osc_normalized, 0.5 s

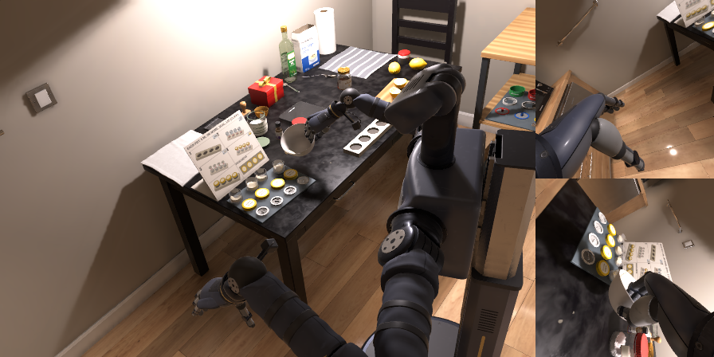R 532 -512 865, 39 -25 -88, 69 72 10, 0, tips 15 40 124, 20 57 125, 4 50 125, -13 49 122, -28 51 109. L 431 400 1028, 0 0 -100, -99 17 0, 96, tips 15 12 123, 21 -106 124, 4 -106 125, -13 -107 122, -28 -104 102. Base. Camera -2 895 1875, 38 -69 -61, -92 -37 -15

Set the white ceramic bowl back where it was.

[-0.267, -0.026, -0.131, 0.407, -0.090, -0.334, 0.99, 0.000, 0.000, 0.000, -0.002, 0.009, 0.002, 0.000, 0.000, 0.000, 0.000, 0.000, 0.000, 0.000, 0.000, 0.000, 0.000, 0.000, 0.000, 0.000, 0.000, 0.000, -1.00, 0.000, 0.000, 0.000, 0.000, 0.000, 0.000, 0.000, 0.000, 0.000, 0.000, 0.000, 0.000, 0.000, 0.000, 0.000, 0.000, 0.000, 0.000]
